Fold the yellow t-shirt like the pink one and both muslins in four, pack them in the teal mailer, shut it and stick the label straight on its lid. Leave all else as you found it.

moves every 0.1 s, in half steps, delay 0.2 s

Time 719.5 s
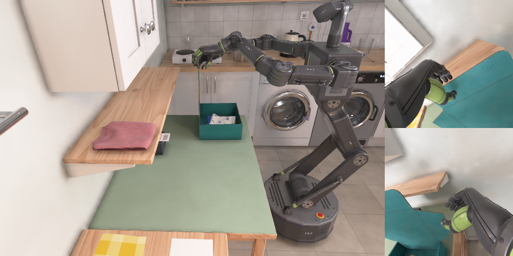C530 R513617650469555422405482526032t515523624i521570625m504570625r488570621l472572609e624595703 L506593583453588501588547499031t515476624i521430626m504430625r487430621l472427609e593587522

hold
L501500498
hold
hold
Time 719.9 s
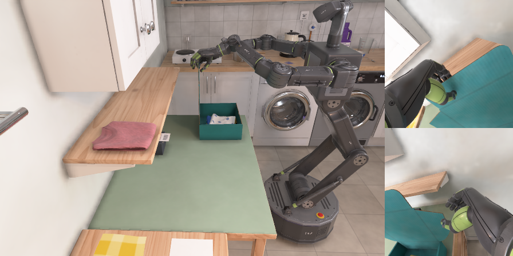C530 R513617650469555422405482526032t515523624i521570625m504570625r488570621l472572609e624595703 L504596583453588501588547498031t515476624i521430626m504430625r487430621l472427609e593589522

hold
hold
L503496497
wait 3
Lt500496500i500506500m500505500r500505500l500505500
hold
Lt500496500i500506500m500505500r500505500l500505500
Lt500496500i500506500m500505500r500505500l500505500
Li500506500m500505500r500505500l500505500
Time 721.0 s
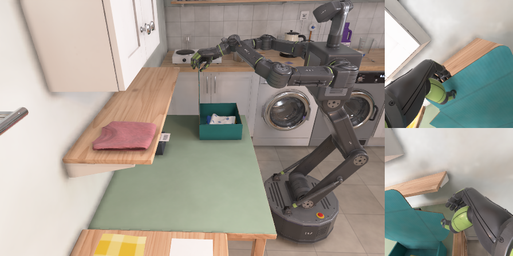C530 R513617650469555422405482526032t515523624i521570625m504570625r488570621l472572609e624595703 L504596583453588501588547498024t515473624i521434626m504434625r487434621l472431609e593589522

Lt500497501i500506500m500505500r500505500l501505500
Lt500496500i500506500m500505500r500505500l501505500
Lt500495500i500506500m500505500r500505500l500505500
Lt500494500i500506500m500506500r500505500l500505500
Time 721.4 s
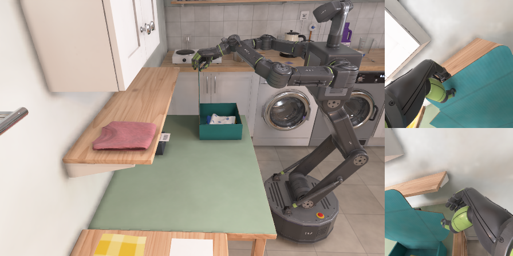C530 R513617650469555422405482526032t515523624i521570625m504570625r488570621l472572609e624595703 L504596583453588501588547498014t515470624i521442626m504440626r487440621l472437609e593589522

Lt500499500m500506500r500505500
Lt500496499i500504499m500501500r500508500l501500500
L503500497t501491497i500506497m500500499l501500500
Lt501488496i500506497
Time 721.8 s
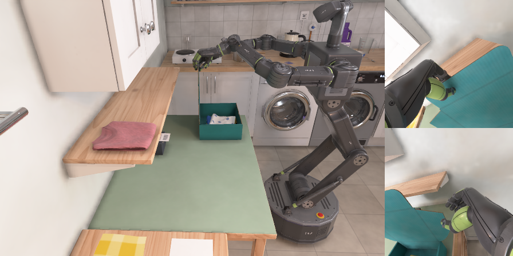C530 R513617650469555422405482526032t515523624i521570625m504570625r488570621l472572609e624595703 L504596583453588501588547498006t515468625i521446627m504447626r487446622l472443609e593589522

Li500504498m500500499r501503499
Li500502499r501504498
L503496497501500502500t501491498
Lr501505498l500501500
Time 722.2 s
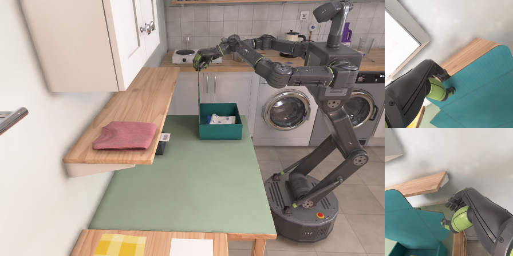C530 R513617650469555422405482526032t515523624i521570625m504570625r488570621l472572609e624595703 L504596583454589501589546498002t515466624i521449625m504447624r487449623l473442609e593589522

Li499502500
hold
hold
hold
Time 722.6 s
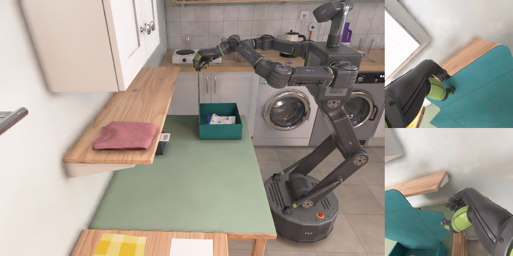C530 R513617650469555422405482526032t515523624i521570625m504570625r488570621l472572609e624595703 L505596583453588501588547497003t515466625i521449625m504447624r487450623l473443609e593589522

L501498498
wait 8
L508498498501500510500
L510500499501498518500
L512502497499498521500
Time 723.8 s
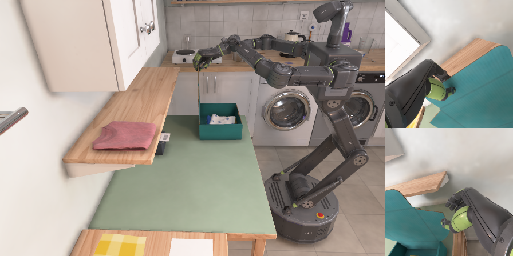C530 R513617650469555422405482526032t515523624i521570625m504570625r488570621l472572609e624595703 L504596583453588501588547498003t515466625i521448626m504447624r487450623l473443609e593589522

L512502499499500521500
Re496504499 L512504499502500522500e504516482
Re497498497 L512504499502498522500
L514506498500500523500
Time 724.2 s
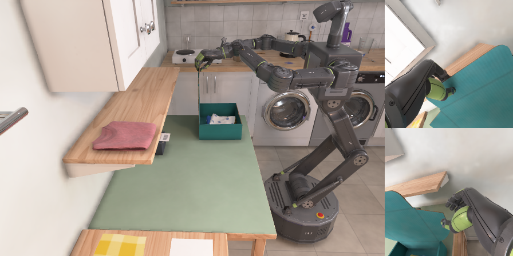C530 R513617650469555422405482526032t515523624i521570625m504570625r488570621l472572609e624595703 L506596583441581501581559498004t515466625i521448626m504447624r487450623l472443610e593593518

L514506498500500523500
L514508498501500520500
L516510498501498520500
L516512498500498523500
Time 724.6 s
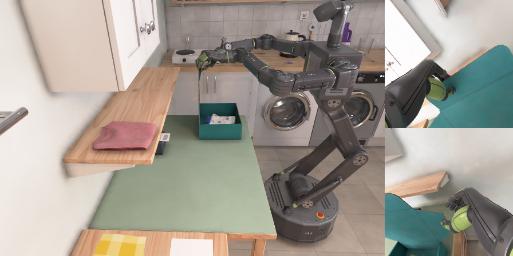C530 R513617650469555422405482526032t515523624i521570625m504570625r488570621l472572609e624594703 L508596583429570502570571498005t515467625i521446626m504447624r487450623l472442610e594596513

L516514498500500523500
L514516498499500521500
L514516498501498520500
L514520498501498518500t500491497i500506498r502505497l502503499
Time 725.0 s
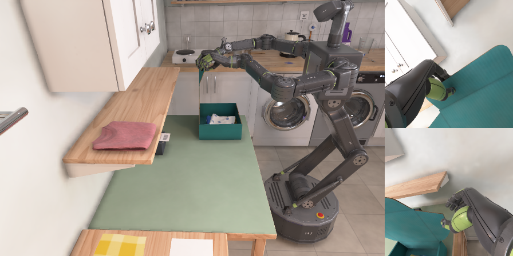C530 R513617650469555422405482526032t515523624i521570625m504570625r488570621l472572609e624594703 L511597583419559502559581499005t515466625i521446626m504447624r487450623l472442610e595602511

L514522498500500516500
L514524498500500516500
L514522498500498516500
L508516500t501494498r501506497l500501499
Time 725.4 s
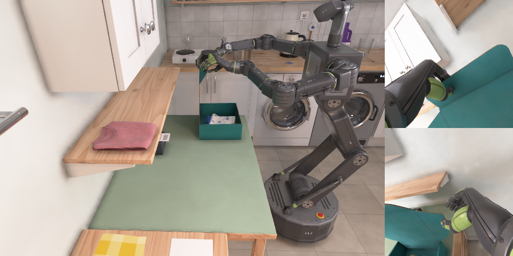C530 R513617649469555422405482526032t515523624i521570625m504570625r488570621l472572609e624594703 L514599582412547502547588499003t515465624i521447626m504447624r487449623l473442609e597607509

L502510499
L499508498502500499500
hold
Lt501495499l501500500
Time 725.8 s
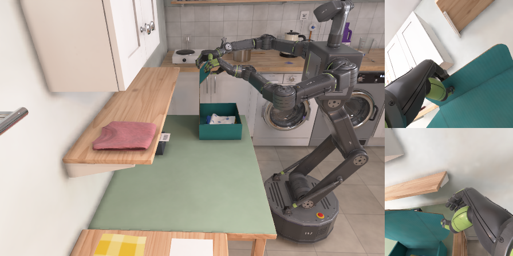C530 R513617649469555422405482526032t515523624i521570625m504570625r488570621l472572609e624594703 L516600582408540501540592499001t515464623i521448626m504447624r487449622l473442609e597610509

L499508498500500500500
L502514499499500504500e499504504
L504522499501498510500
L504524499501498512500t502495499l499499500
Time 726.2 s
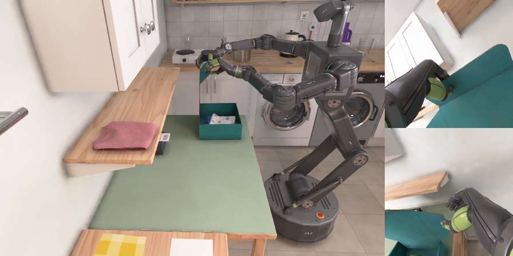C530 R513617649469555422405482526032t515523624i521570625m504570625r488570621l472572609e624594703 L516601582408539502539592499001t515463623i521448626m504447624r487448622l474442609e597610508

L504528499501500510500
L506528498501500510500
L506528500501500510500i499505498m500502499r501506497
L504526501501500510500r501506497
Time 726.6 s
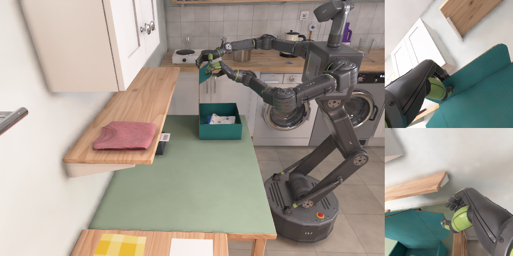C530 R513617650469555422405482526032t515523624i521570625m504570625r488570621l472572609e624594703 L517604582405531502531595499000t515462623i521448626m504446625r487448623l473441609e598613509

L504526499501500510500r501506497
L504526499501500512500
L504526499501500510500
L504524499501500510500
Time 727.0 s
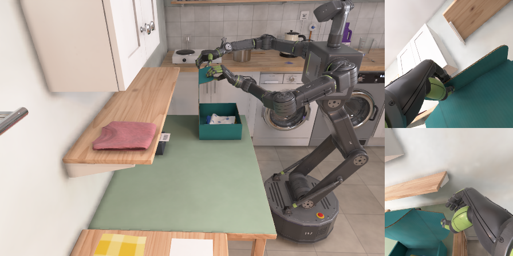C530 R513617649469555422405482526032t515523624i521570625m504570625r488570621l472572609e624594703 L518608582402522502522598499000t515462624i521448626m504447624r487449622l473441609e599617509

L504524499501500510500
L502524499502500508500
L498522501502500508500e499508513
L498524501500500506500
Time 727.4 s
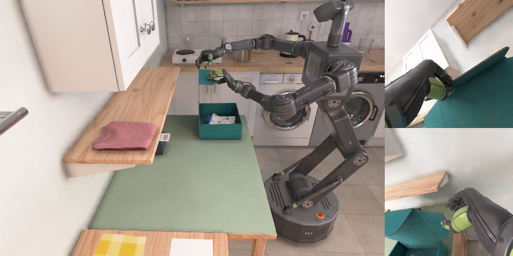C530 R513617649469555422405482526032t515523624i521570625m504570625r488570621l472572609e624594703 L519612582401513502513599500000t515463624i521448626m504447624r487449622l473441609e600621510

L498524501500500506500
L496526501500500506500
L496524501501500504500
L498520501r501504498
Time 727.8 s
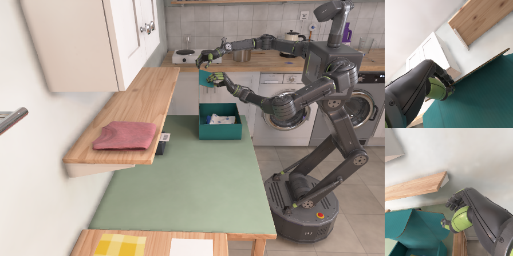C530 R513617649469555422405482526032t515523624i521570625m504570625r488570621l472572609e624594703 L519615582400507502507600500002t515463624i521447626m504446624r487449622l473441609e600623512

hold
hold
hold
L500504500
L500498500500502492500
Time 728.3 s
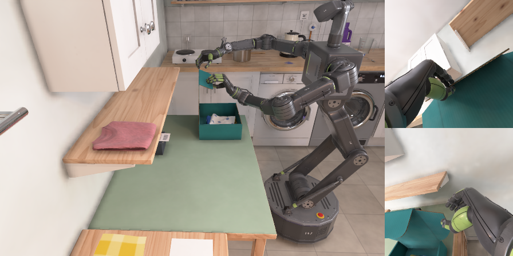C530 R513617649469555422405482526032t515523624i521570625m504570625r488570621l472572609e624594703 L518616582400504502504600500004t516464624i521445626m503445625r487447622l473441609e600625513

L502494499499502490500
L502492501499500490500
L502490501502500491500
L502488499500500492500
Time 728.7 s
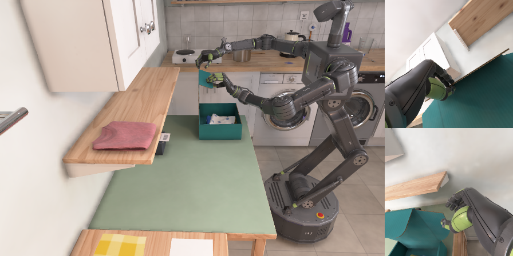C530 R513617649469555422405482526032t515523624i521570625m504570625r488570621l472572609e624594703 L518615582400507503507600500002t516463624i521446626m504445625r487448622l473441609e600624512

hold
L502498499
hold
Lt499495499m501502499
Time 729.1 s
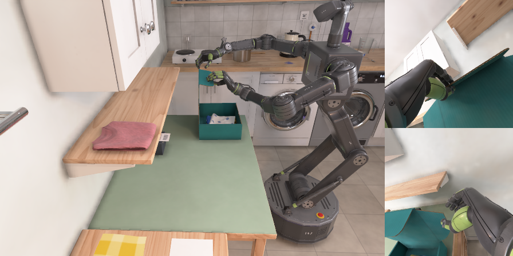C530 R513617650469555422405482526032t515523624i521570625m504570625r488570621l472572609e624594703 L519613583401511503511599499001t516463624i521447626m504447624r487449622l473441609e600622511

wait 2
L499494498501500496500
L499488498502500493500
L499484496500500494500
L499482496500498494500
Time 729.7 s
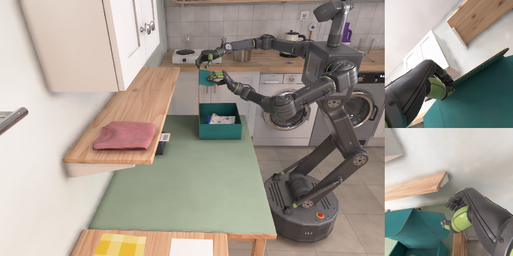C530 R513617650469555422405482526032t515523624i521570625m504570625r488570621l472572609e624594703 L519612583401512503512599499001t515463624i521447626m505447624r487449622l473441609e600622511

L499480498501498496500
L501482498501500496500e494482500
Le496488499
Lm500502500
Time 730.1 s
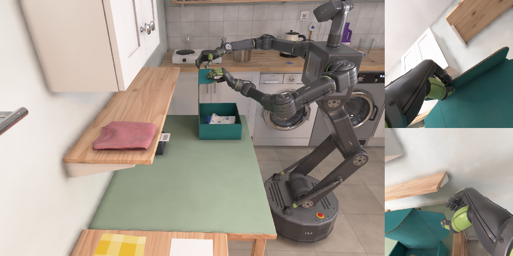C530 R513617650469555422405482526032t515523624i521570625m504570625r488570621l472572609e624594703 L519609583401516502516599500000t515463624i520448625m505447624r488449621l473441609e600620510

L501498496
hold
Lt500494498i500505499
hold
hold
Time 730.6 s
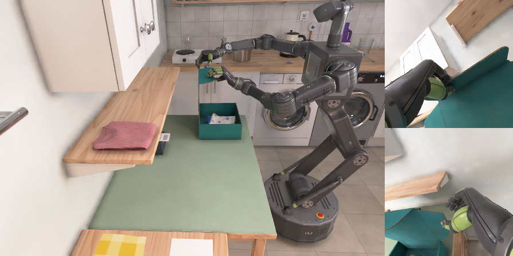C530 R513617650469555422405482526032t515523624i521570625m504570625r488570621l472572609e624594703 L519608583402518503518598500000t515463624i520448625m505448624r488449621l473441609e599618509

hold
L499492496501498496500
L497486497500498492500
L497482497500500492500
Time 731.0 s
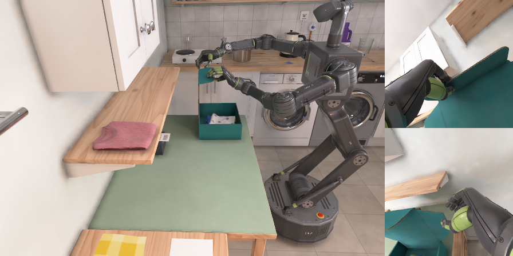C530 R513617650469555422405482526032t515523624i521570625m504570625r488570621l472572609e624594703 L519608583402518503518598500000t515463624i521449626m505448625r488449621l473441609e599618509

L499484496500500492500
L497482497502500491500
L497482497502498491500
hold
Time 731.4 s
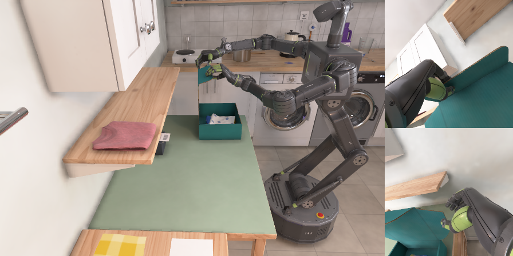C530 R513617650469555422405482526032t515523624i521570625m504570625r488570621l472572609e624594703 L517606582403524502524597499000t515463624i521449626m505448625r488449621l473441609e599616509

L504494499
hold
hold
hold
